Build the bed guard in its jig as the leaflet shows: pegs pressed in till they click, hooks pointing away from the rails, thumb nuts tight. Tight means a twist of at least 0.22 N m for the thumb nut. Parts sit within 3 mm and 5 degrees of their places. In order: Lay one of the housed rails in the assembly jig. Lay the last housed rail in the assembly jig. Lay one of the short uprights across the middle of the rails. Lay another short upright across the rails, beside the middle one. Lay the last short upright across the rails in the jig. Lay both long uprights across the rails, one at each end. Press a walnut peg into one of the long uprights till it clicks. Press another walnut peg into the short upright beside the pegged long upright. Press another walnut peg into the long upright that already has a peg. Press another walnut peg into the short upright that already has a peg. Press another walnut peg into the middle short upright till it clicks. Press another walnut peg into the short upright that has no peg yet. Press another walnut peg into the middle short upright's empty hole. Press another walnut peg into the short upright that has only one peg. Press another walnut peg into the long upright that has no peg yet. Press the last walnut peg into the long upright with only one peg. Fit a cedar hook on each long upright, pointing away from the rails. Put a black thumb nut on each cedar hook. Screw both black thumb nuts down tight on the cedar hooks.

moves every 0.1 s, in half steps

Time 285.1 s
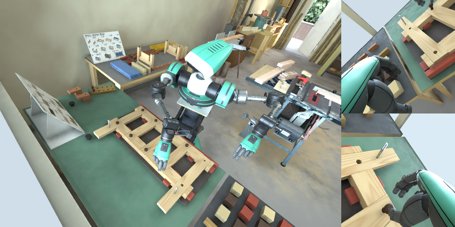C541 R519688367500600500478500402030t514524624i524569625m506570625r490541562l478539558e503648474 L621670382501600497571501570067t515494624i524412625m506412625r490460566l478461560e691629465

R497516482r500500502l501500502
R498524494r500500502
R498530500m500500501r500500502
R496534500t501500501r500500502
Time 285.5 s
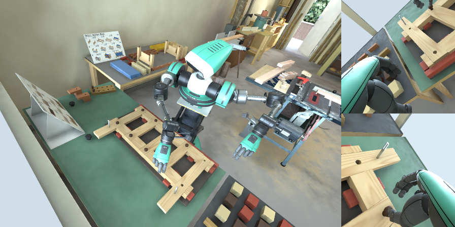C541 R519690365500600499478499402032t514522624i524570625m506570625r490541564l479539559e507649472 L621670383501600497571501570067t515494624i524412625m506412625r490460566l478461560e691629465

R496536498
R496536496t502504501r500499501
R498528496t502506500r500499501e494506502
Rt503507500
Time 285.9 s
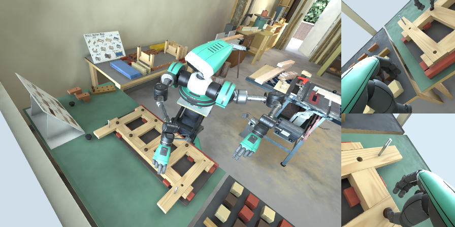C541 R519693366500600500478500402036t514519625i524570625m506570626r490540566l479539559e507650472 L621670383501600497571501570067t515494624i524412625m506412625r490460566l478461560e691629465

R496518498t503508499
Rt503509499
R498516496t503509499 L496502498
R498508496t503510499 L486502503
